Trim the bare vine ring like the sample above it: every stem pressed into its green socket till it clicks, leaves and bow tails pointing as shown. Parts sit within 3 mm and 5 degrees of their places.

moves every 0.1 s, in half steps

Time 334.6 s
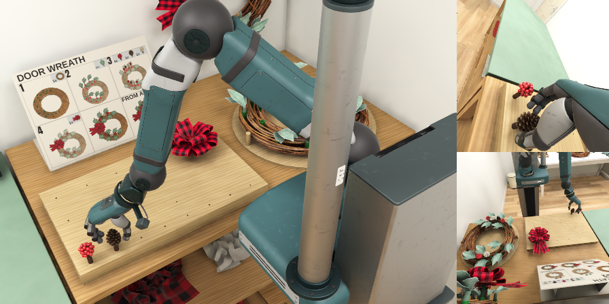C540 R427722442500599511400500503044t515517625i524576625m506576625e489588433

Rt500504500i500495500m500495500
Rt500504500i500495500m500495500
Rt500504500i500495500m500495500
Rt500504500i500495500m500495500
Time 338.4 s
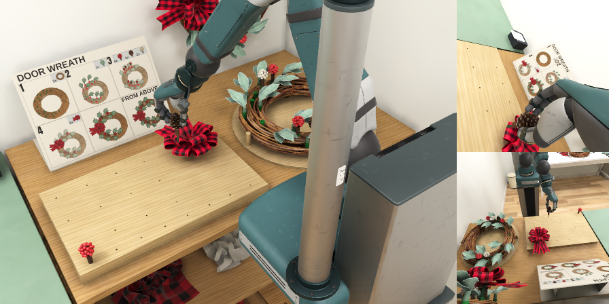C540 R464682506509599513416501554027t516524624i524566625m507568625e529566445

R569502616502524497500
R569502616503526500500
R568502614503524500500
R568502614501524498500
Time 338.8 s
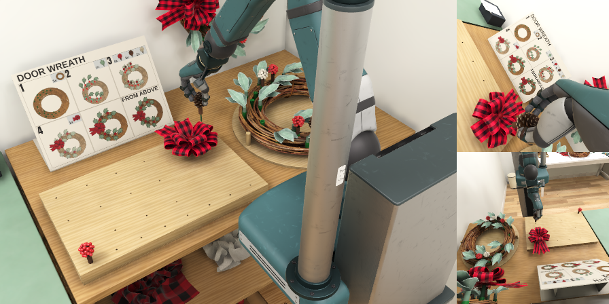C540 R478683530512599511427501568027t516524624i524566625m507568625e531568454

R567502612500524500500
R567502612502524501500
R569502612502522501500
R568502611502522501500
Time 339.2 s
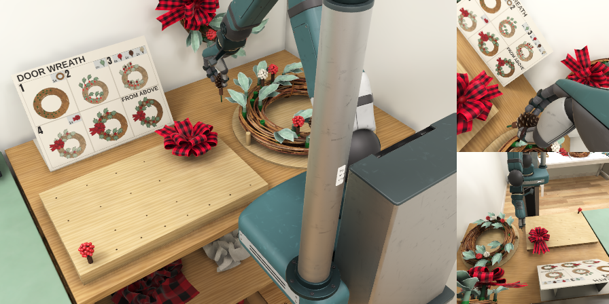C540 R492683554514599509440501580027t516524624i524566625m507568625e532574466

R568502611500524503500
R568502611500524503500
R566502610500522503500
R565504609500522503500
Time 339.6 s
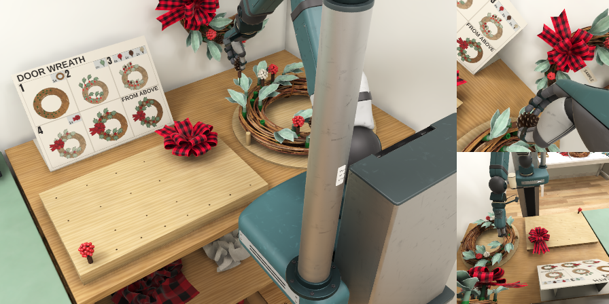C540 R505683577513599505455501589027t516524624i524566625m507568625e536582479

R560516601501520506500
R554532589502518504500
R541556567500512503500
R527574542502508501500
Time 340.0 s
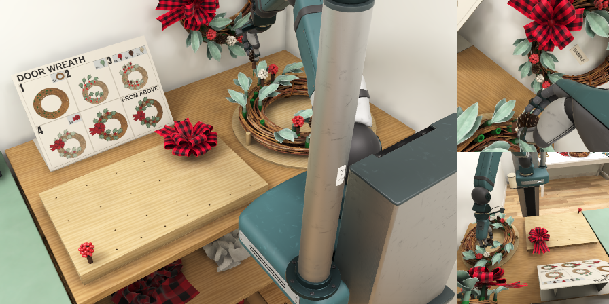C540 R516689595510599503467501594027t516524624i524566625m507568625e539595491

R513568519502504501500
R505550506
R502526501
hold
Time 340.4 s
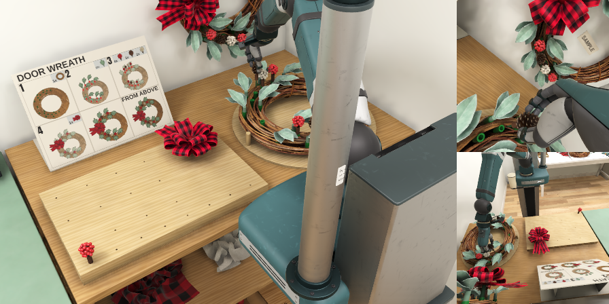C540 R518700598510599503469500595027t516524624i524566625m507568625e539602495

R500502500
hold
hold
hold
R498510499
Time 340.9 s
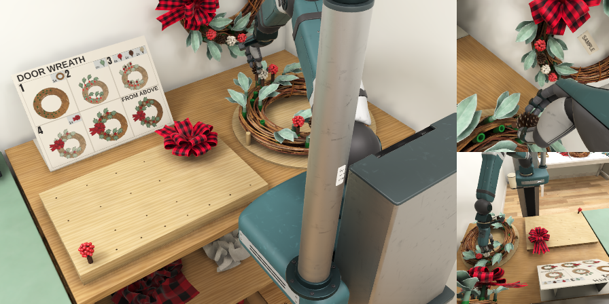C540 R518700598510599503469500595027t516524624i524566625m507568625e539602495

R498522499
R498526499
R498526499
R498526499
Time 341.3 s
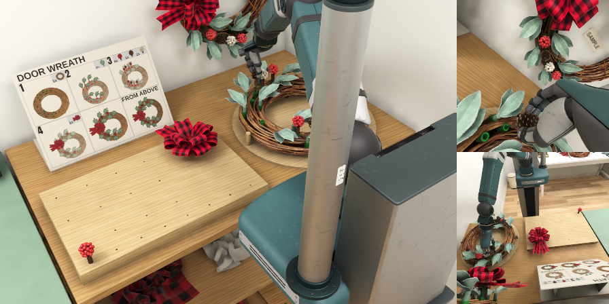C540 R517705598510599503469500595027t516524624i524566625m507568625e538605497

R499526502
R498526503
R498524503
R499514502
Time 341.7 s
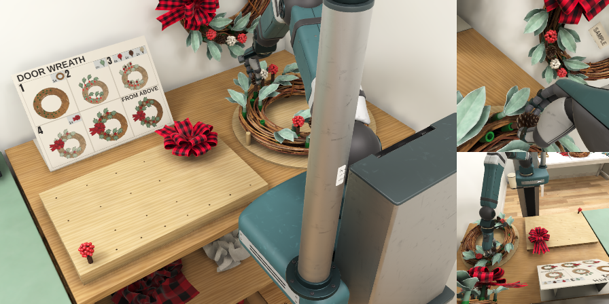C540 R517711598510599503469500595028t515524624i524566625m507568625e538608499

hold
R500500500503500500500
Rm499493498
hold
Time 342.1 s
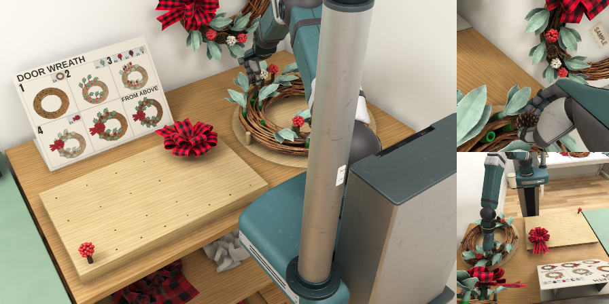C540 R517711598510599504468499595028t516524624i524566625m507568625e538609499

R500500500500500500500
hold
Rt500505499i500498500m500497499
Rt499500500i500499500m501500500
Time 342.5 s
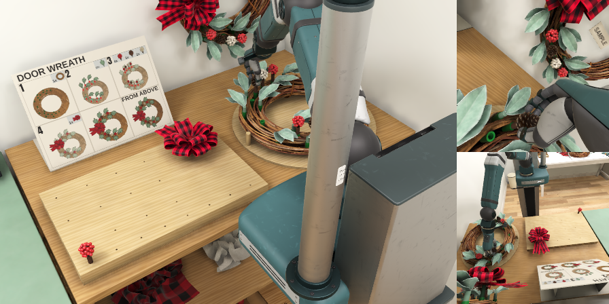C540 R517711598510599504468500595028t516524624i524567625m506568625e538609499

Rt500498500i500502500m500502500
Rt500498500i500503500m500503500
hold
hold
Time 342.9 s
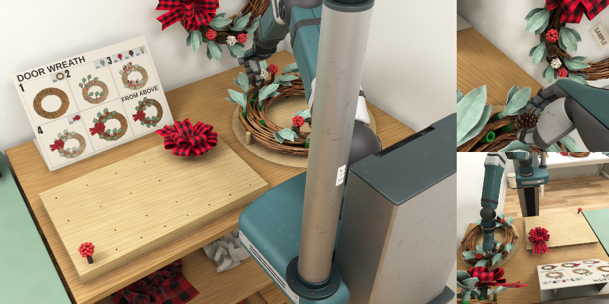C540 R517711598510599504468499595033t515522625i524569625m506570625e538609499

R500496500i500501500
R500490500i500501500
R500488500i500501500
Rm500501500
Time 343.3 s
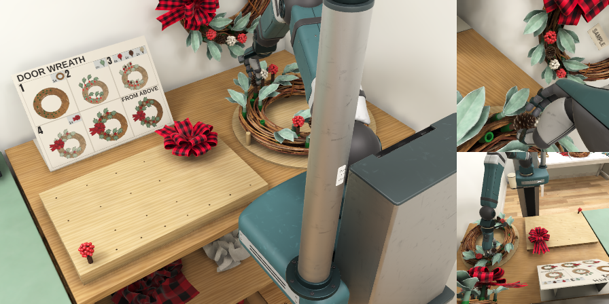C540 R517710598510599504468499595034t515522625i524570625m506571625e538608498

Rt500501500i500501500
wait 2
Rt500506500i500495500m500495500
hold
Rm500495500
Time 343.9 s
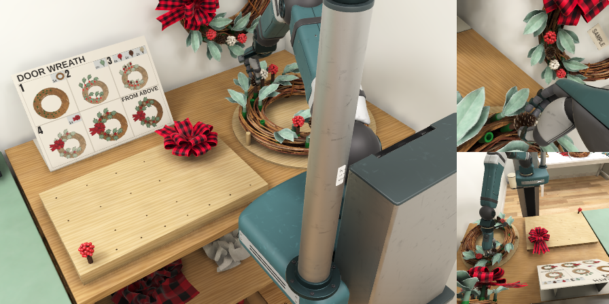C540 R517710598510599504468499595025t516527625i524567625m506568625e538608498

Rt500505500i499495500m500495500
Rt499500500i499495500m500495500
Rt500501500i499500500m500499500
Rt501516495i499494498m500494497
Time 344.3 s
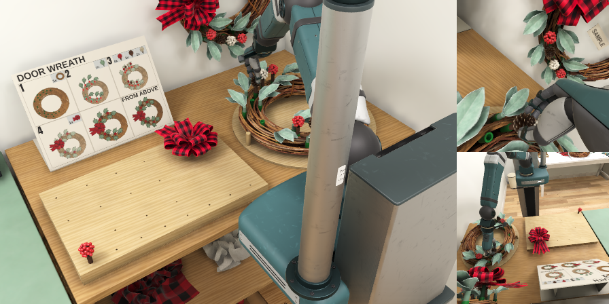C540 R517710598510599504468499595024t515526625i524565626m506565626e538607498

Rt503532488i498488496m500488494
Rt505540481i498482493m499482491
Rt504537483
Ri497481493m499479490
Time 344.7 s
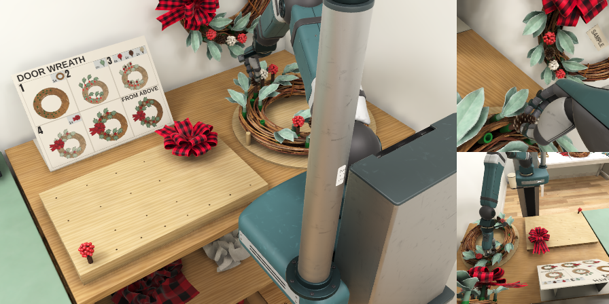C540 R517709598510599504468499595015t515533623i524562624m505566625e538607498

hold
R502508501t504532485i497485494m500479490
Rt503526488i498488495m499484493
R502516501t502521491i499491497m499487494
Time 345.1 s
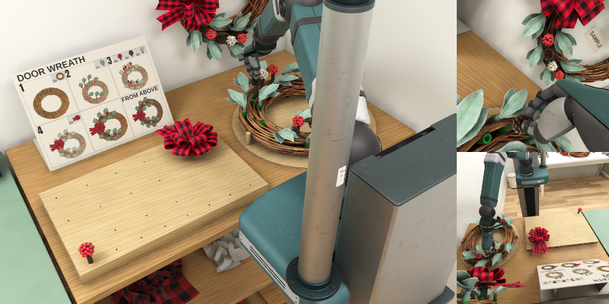C540 R517708598510599505468499595010t516537622i523560624m506564625e538607498

R502520501t501517494i499493498m500489496
R503526500t501512496i499495498m500491496
R503530500t500507498i499498499m500494497
R503536500t500502500i500501500m500496499
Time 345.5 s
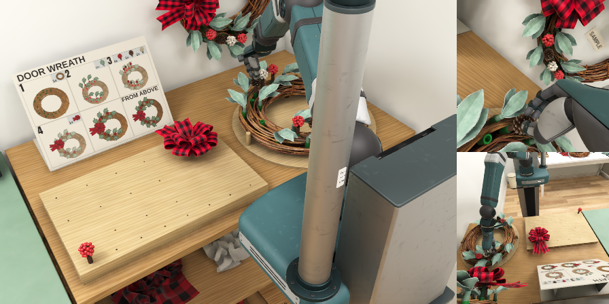C540 R517708598510599505468498595011t516536622i523560624m506564625e538607498

R504538501t499500501i500502501m501498500
R504540501
hold
hold
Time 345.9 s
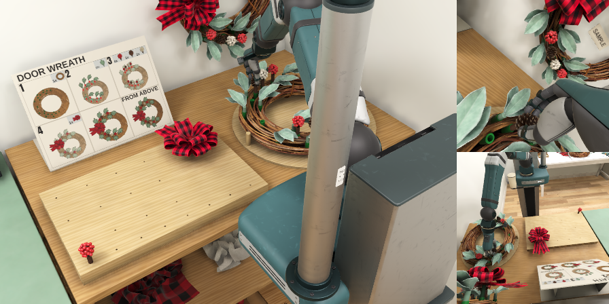C540 R517711598510599505468499595023t516527625i524564625m507566626e538609499

Rt500509498
hold
R504522501
R503524500
R503526500
hold
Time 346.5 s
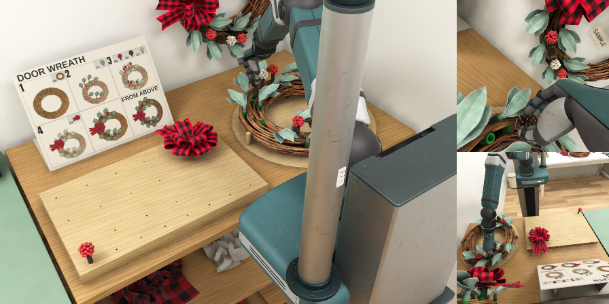C540 R517711598510599505468498595024t516526625i524564625m507566625e538609499

hold
R504518501t500507499i499498500m500497499
R504512501t500503500i500499500m500499500
R504508501t500499500i500501500m500501500
R504502498t500497500i500503500m500503500
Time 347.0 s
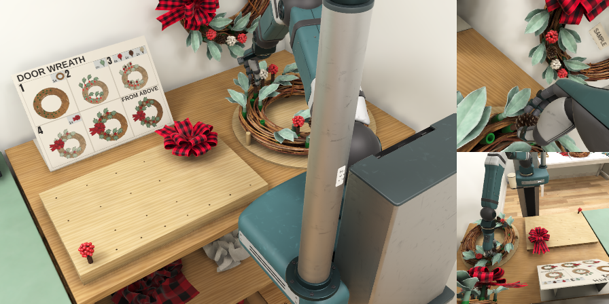C540 R517711598510599504468499595026t516525625i524565625m507567626e538609499

R503498500t500495500i500505500m500505500
R502494501t499487499i500515500m500515500
R502486501t499489499i500515500m500512500
R500476497t499493500i499510500m500508500
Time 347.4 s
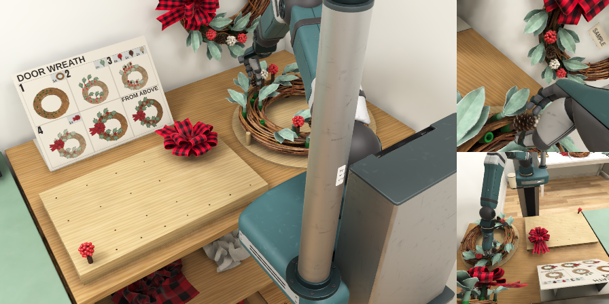C540 R517710598510599504468499595044t516517625i524575626m507576626e538608498

R494454488500498500500t500499500i499502500
R486440475500494497500
R471452452500490497500
R456474431500486497500
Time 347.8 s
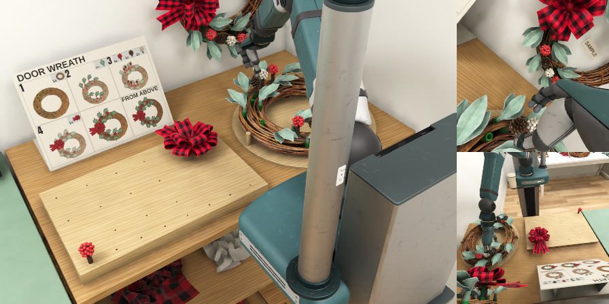C540 R514699592511599505464499593052t515513625i524580626m507581626e537598493

R445490413501482496500
R437498400501480496500
R434500393501478496500
R433500392500478497500
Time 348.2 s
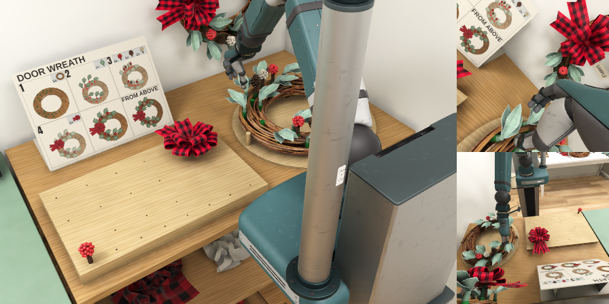C540 R501698572513599508451499587052t516513625i524580626m507581626e532587482

R431500394500478497500
R430502392500476497500
R431502391498476499500
R431500391498476499500
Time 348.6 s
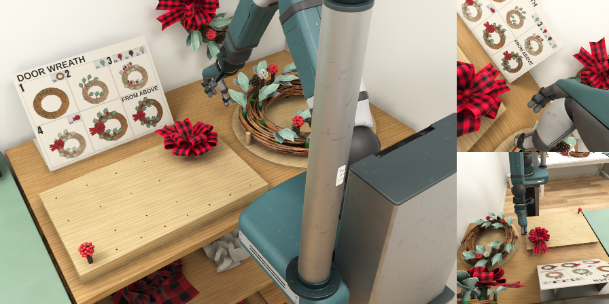C540 R487698548513599511436500577052t516513625i524580626m507581626e527579471

R430500392498476499500
R430502392497476500500
R428502391497476500500
R429500390499476502500
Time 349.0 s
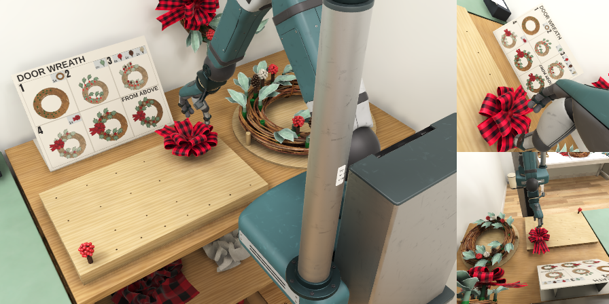C540 R473698525512598513423501564052t516513625i524580626m507581626e523575461

R429500390498476503500
R429502390496476502500
R428502388496474502500
R428500388496474502500
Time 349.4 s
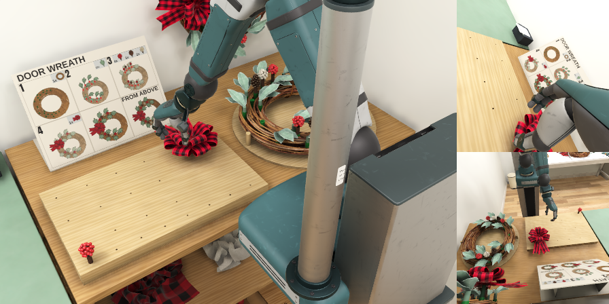C540 R458698502508599514413500549052t516513625i524580626m507581626e518572452

R431500388496476502500
R431500388496476502500
R429500387496474502500
R429500387496474502500
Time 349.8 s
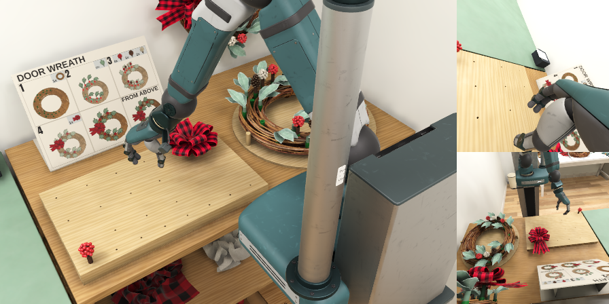C540 R444698479505599513405500531052t516513625i524580626m507581626e513572444

R427500386496476502500
R427500386496476502500
R430502385496476502500
R430502385497476500500
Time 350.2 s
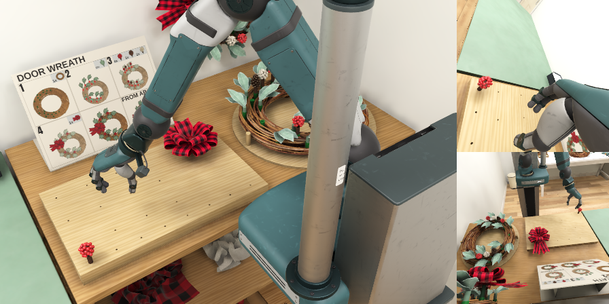C540 R429698456502599511401500513052t516513625i524580626m507581626e507574436

R433502392499476502500
R440506399499478502500
R449526414499482502500
R459548431499486502500
